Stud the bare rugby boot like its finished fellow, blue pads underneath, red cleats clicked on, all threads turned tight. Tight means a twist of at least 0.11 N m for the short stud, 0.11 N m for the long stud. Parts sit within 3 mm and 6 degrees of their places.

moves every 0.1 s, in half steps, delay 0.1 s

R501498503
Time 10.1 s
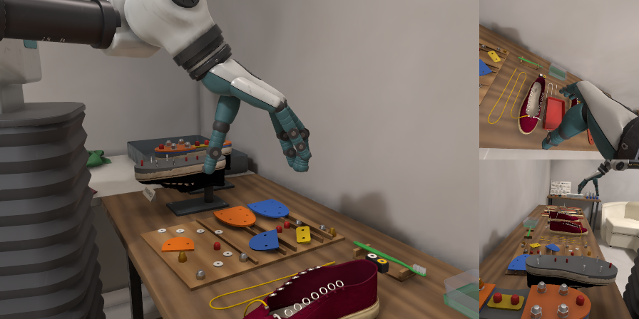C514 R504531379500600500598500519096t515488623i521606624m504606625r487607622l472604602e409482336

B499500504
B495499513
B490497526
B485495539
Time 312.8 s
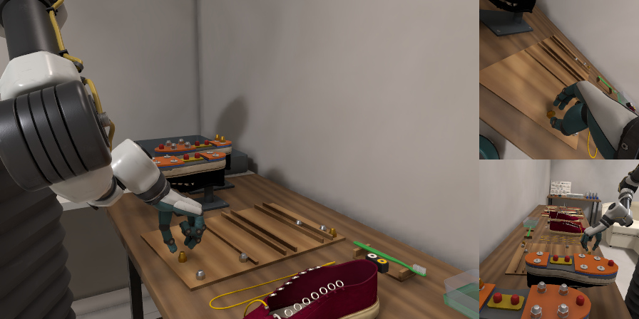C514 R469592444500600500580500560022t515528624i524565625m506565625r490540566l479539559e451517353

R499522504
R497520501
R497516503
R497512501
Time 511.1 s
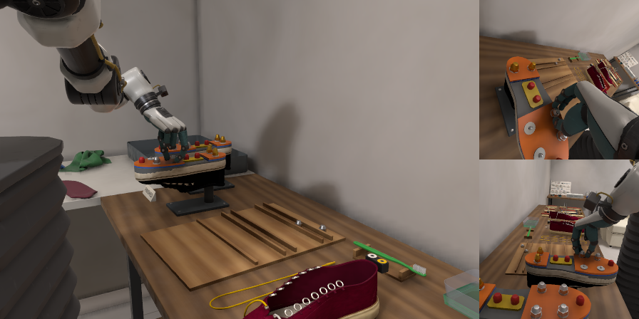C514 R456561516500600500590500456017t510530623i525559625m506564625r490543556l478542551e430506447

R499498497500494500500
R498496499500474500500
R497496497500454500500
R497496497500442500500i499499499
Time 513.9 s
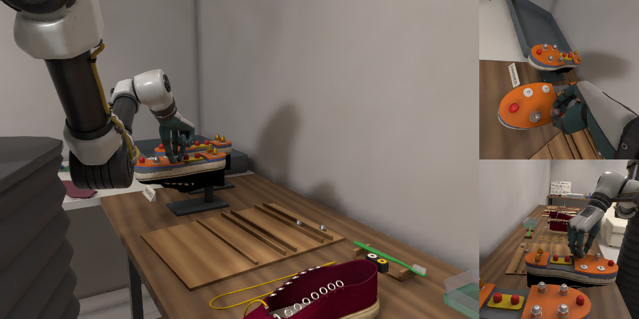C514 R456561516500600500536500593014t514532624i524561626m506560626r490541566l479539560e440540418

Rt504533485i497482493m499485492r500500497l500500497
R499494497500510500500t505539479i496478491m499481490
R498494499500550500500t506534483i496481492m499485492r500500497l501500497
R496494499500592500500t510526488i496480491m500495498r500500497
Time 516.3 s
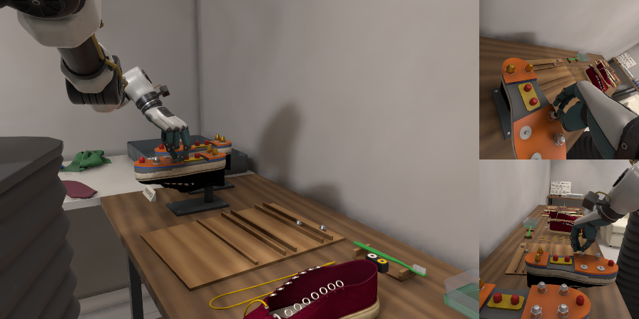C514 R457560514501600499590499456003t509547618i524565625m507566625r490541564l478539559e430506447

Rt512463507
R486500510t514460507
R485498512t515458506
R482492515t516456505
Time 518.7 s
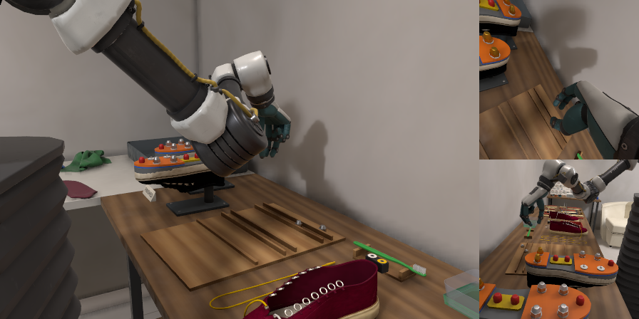C514 R520555496497599489548511587022t515528624i524565625m507566625r490540566l478539560e495527405

R599514451505432504500
R595516449508438503500
R588518451508444503500
R577524453510450502500
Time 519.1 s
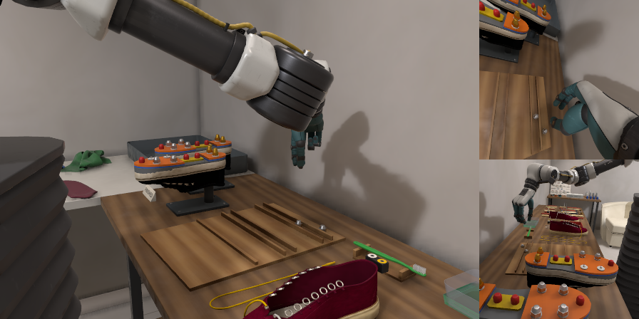C514 R542559485500600492498508600022t515528624i524565625m507566625r490540566l478539560e518503389

R564538459512454502500
R546550468513462500500
R519550482510476502500
R503538492
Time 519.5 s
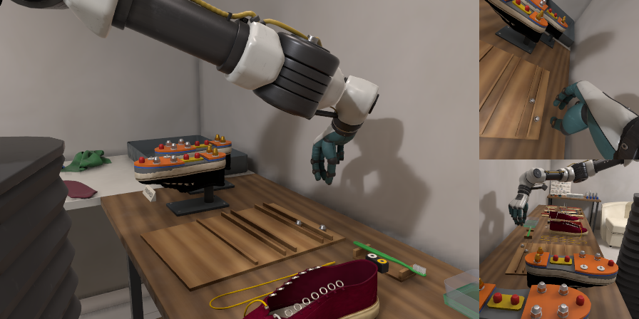C514 R553569479500600500473500596022t515528624i524565625m507566625r490540566l478539560e517504392

R494518498500496500500
hold
hold
R497496497
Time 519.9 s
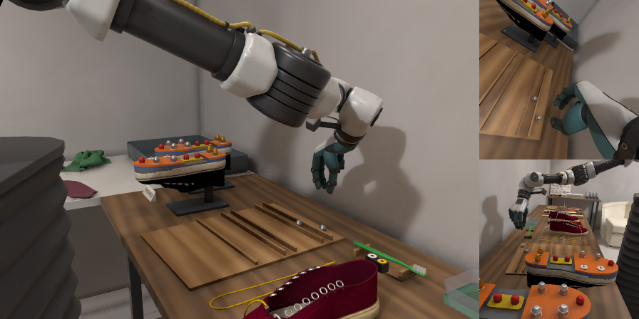C514 R552571479500600500471500596022t515528624i524565625m507566625r490540566l478539560e516506393

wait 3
R494494498
hold
R494496498
hold
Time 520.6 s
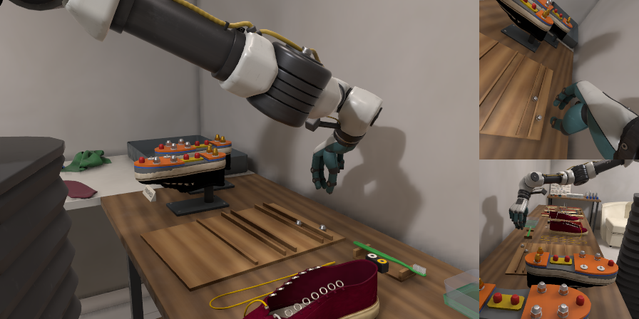C514 R552571479500600500471500596022t515528624i524565625m507566625r490540566l478539560e516506393

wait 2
R496502499e498508506
R497516497e498522506
R497536497e497540508
R496550499e497550509
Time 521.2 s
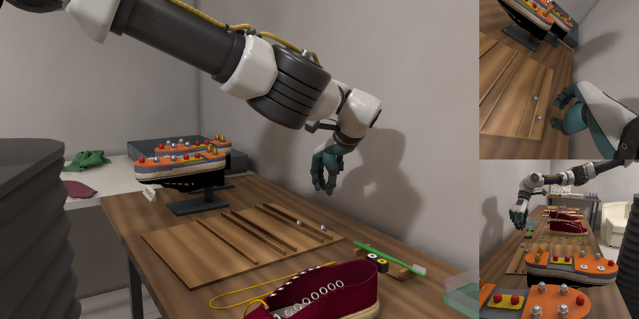C514 R552574479500600500471500596022t515528624i524565625m507566625r490540566l478539560e516510393

R496550499e497552509
R498540499e500544506
R498532499e503540503
R496536499e503542503
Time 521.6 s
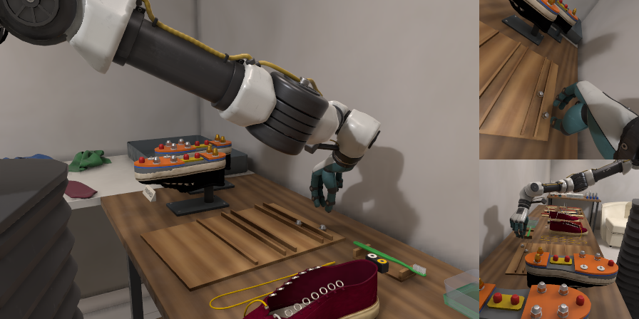C514 R552585479500600500471500596022t515528624i524565625m507566625r490540566l478539560e516519393

R497534497e504540499
R497522497e510528497
hold
hold
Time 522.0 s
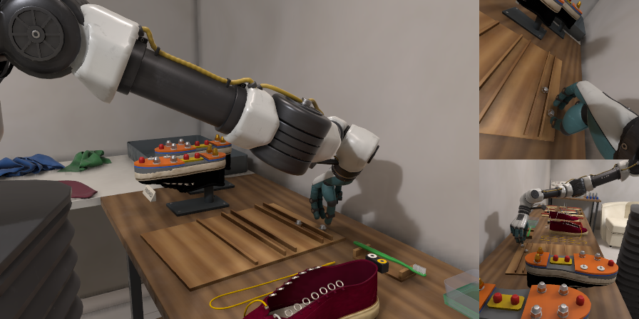C514 R552592479500600500471500596022t515528624i524565625m507566625r490540566l478539560e518524392

hold
hold
hold
hold
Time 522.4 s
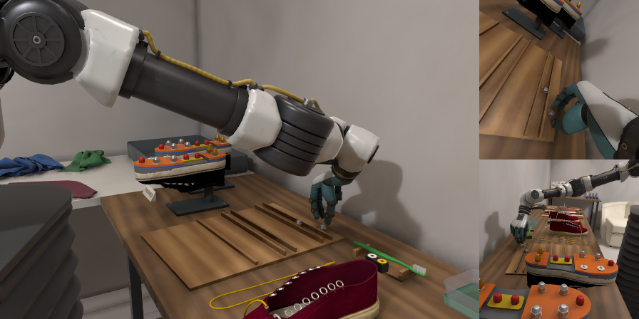C514 R552591479500600500471500596022t515528624i524565625m507566625r490540566l478539560e518524392

hold
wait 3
R498498499
R500506500
R501516503
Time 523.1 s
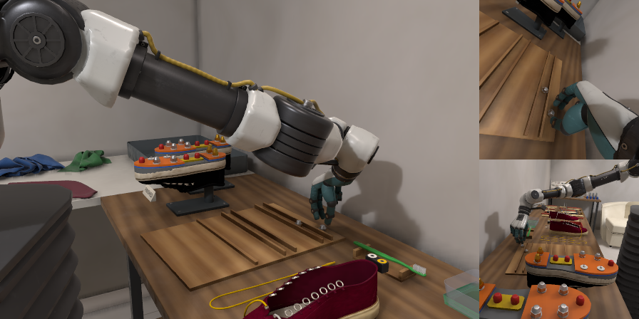C514 R552591480500600500471500596022t515528624i524565625m507566625r490540566l478539560e517524392

R499522502
R496522501
R496516499
R496510499
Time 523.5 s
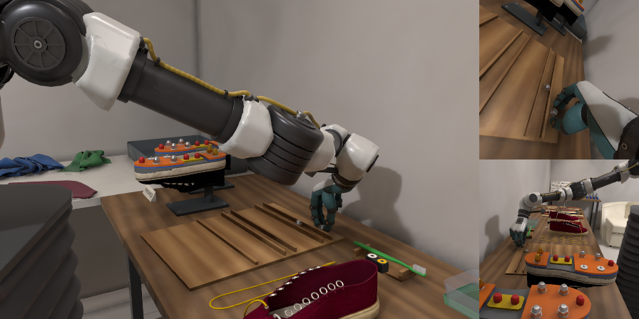C514 R552596480500600500471500596022t515528624i524565625m507566625r490540566l478539560e515528396

R497504497
R497500497
hold
hold
Rt500504500i500496500m500495500
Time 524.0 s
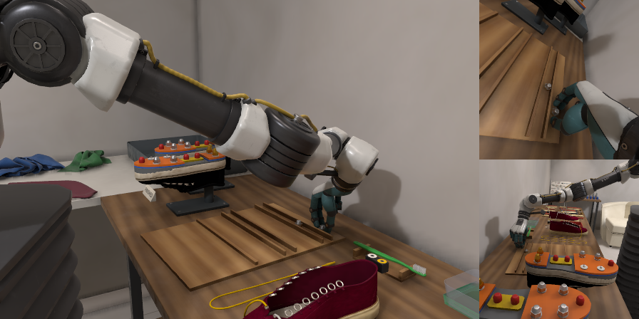C514 R552598480500600500471500596022t515529624i524565625m507566625r490540566l478539560e514529397

hold
Ri500495500
R496500499t500505500i500495500m500495500
Rt500503500i500497500m500495500
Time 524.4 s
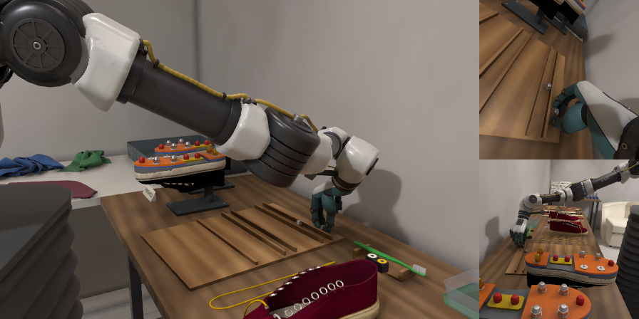C514 R552598480500600500471500596016t515530625i524561625m507561625r490540566l478539560e514529397

Rt500501500i499500500m500495500
Rt500503500i499499500m500499500
Rt500507498i499496499m500499499l501500499
Rt500512497i499493498m499497498r500500497l501500497
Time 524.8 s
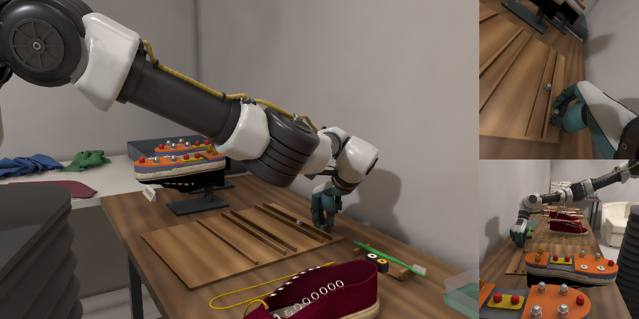C514 R552597480500600500471500596014t515530625i524560626m507558626r490540566l478539560e514529397

Ri499494498
R496500499i499494498m500496498r500500497
Rr500500497l501500497
hold
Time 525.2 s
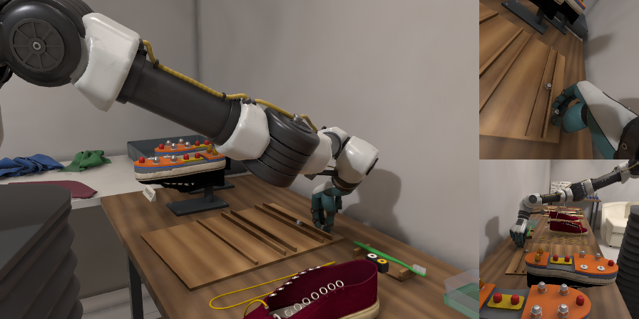C514 R552598480500600500471500596012t515532625i524559626m506557625r490540563l479539557e514529397

hold
Rr500500497l500500498
hold
hold
R496498499r499501498l500501498
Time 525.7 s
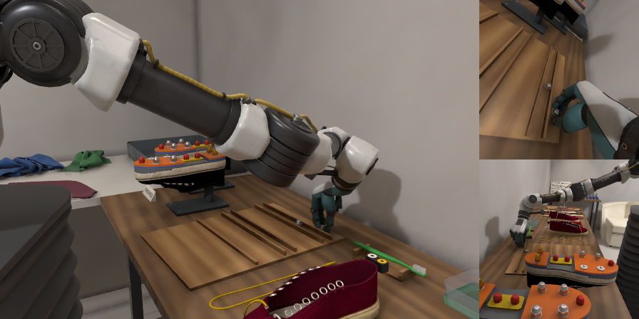C514 R552598480500600499471501596012t515532625i524559626m507557625r491540559l479539554e514529397

R496496499
R496492499
R496486499r500501499l500501499
R496482499
R497482497
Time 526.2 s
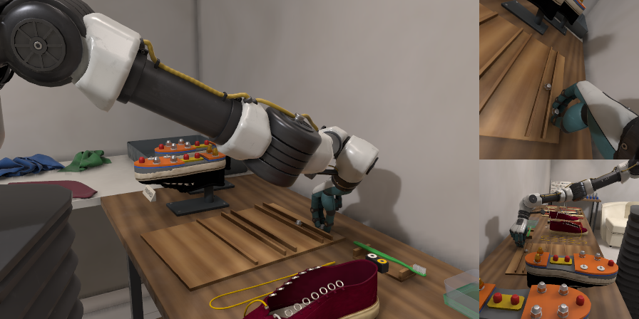C514 R552596480500600500471500596012t515532625i524559626m507557625r490541557l478541552e515528396

Rt501511497r500502499l500501499
hold
hold
R496476499500498500500
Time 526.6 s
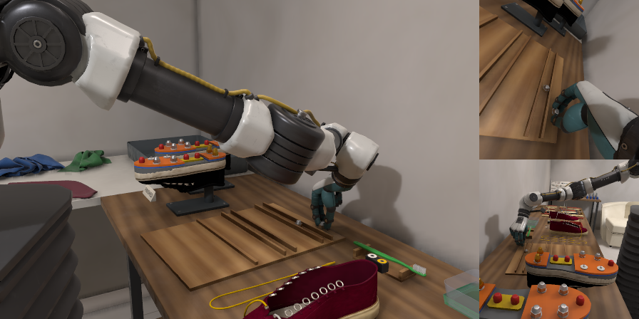C514 R552595480500600500471500596012t515532625i524559626m507557625r490543556l478542551e515528395

R491452501499494502500
R477430511499484504500
R456420522498474506500
R431422537497464508500
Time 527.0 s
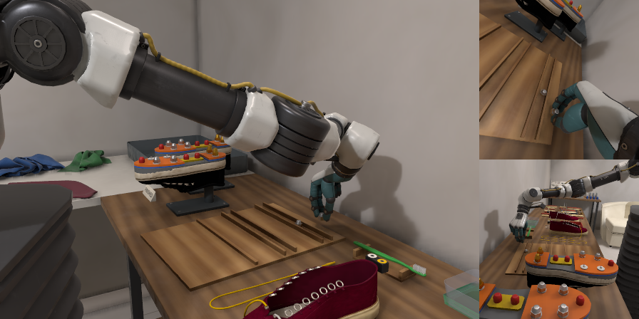C514 R550586482498600499464500593012t515532625i524559626m507557625r490543556l478542550e517523396

R416432544497456509500
R406444549497454509500
R405448551497454509500
R402452552497454509500
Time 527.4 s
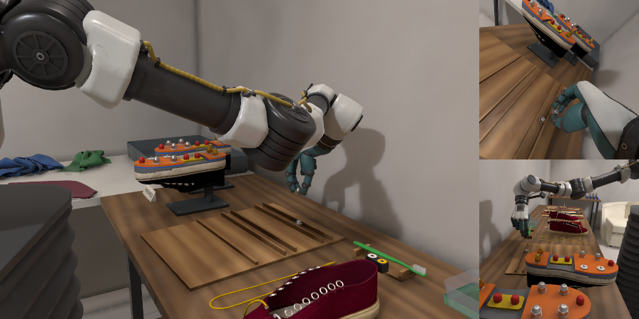C514 R533573491493600496438499579012t515532625i524559626m507557625r490543556l478542550e510526411

R401452551497454509500
R399454549497454508500
R398454546497456508500
R397456544498458506500
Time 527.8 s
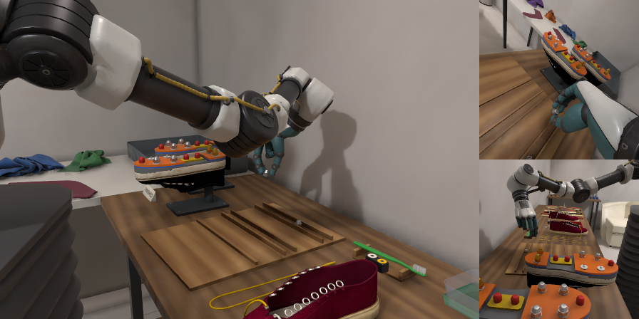C514 R514565502489599491417496555012t515532625i524559626m507557625r490543556l478542550e495522432

R396456541498460506500
R395458538501464504500
R393460536502466505500
R390464533505466504500
